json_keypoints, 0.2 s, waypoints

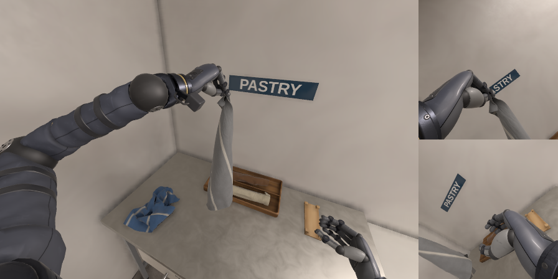R 528 -147 1187, 34 94 0, 94 -34 0, 40, tips 15 20 124, 21 74 126, 4 74 125, -13 75 122, -27 77 109. L 571 205 1529, 74 -24 -63, -60 20 -78, 0, tips 13 -50 123, 23 -50 125, 4 -49 125, -13 -47 122, -28 -49 109. Base. Head 26 32. Camera 131 39 1662, 77 37 -52, 44 -90 0
{"right": {"points": [487.7, -260.2, 1186.6, 499.9, -137.2, 1186.4, 556.0, -157.1, 1186.7], "thumb": [15.1, 19.6, 124.1], "index": [21.0, 74.0, 125.7], "middle": [3.9, 74.3, 125.2], "ring": [-12.6, 75.1, 121.5], "little": [-27.2, 77.0, 109.2]}, "left": {"points": [482.8, 234.3, 1605.1, 565.1, 206.9, 1521.6, 577.1, 202.9, 1537.1], "thumb": [13.5, -50.4, 122.5], "index": [23.2, -49.5, 125.5], "middle": [4.0, -48.6, 124.6], "ring": [-12.6, -46.6, 121.8], "little": [-27.7, -48.8, 109.2]}, "base": [0.0, 0.0, 0.000], "head": [0.452, 0.552]}

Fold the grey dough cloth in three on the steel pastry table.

{"right": {"points": [486.1, -255.1, 1180.5, 497.3, -132.0, 1180.3, 553.4, -151.4, 1180.6], "thumb": [15.2, 19.3, 124.2], "middle": [4.0, 73.9, 125.3], "ring": [-12.6, 74.4, 121.5], "little": [-27.4, 77.0, 109.4]}, "left": {"points": [479.9, 203.9, 1600.9, 561.4, 171.2, 1518.5, 572.9, 166.5, 1534.2], "thumb": [18.3, -73.3, 110.1], "index": [19.2, -32.3, 117.0], "middle": [4.9, -41.5, 121.5], "ring": [-12.7, -47.1, 121.9], "little": [-27.7, -49.6, 109.2]}, "base": [0.2, 0.0, 0.000]}
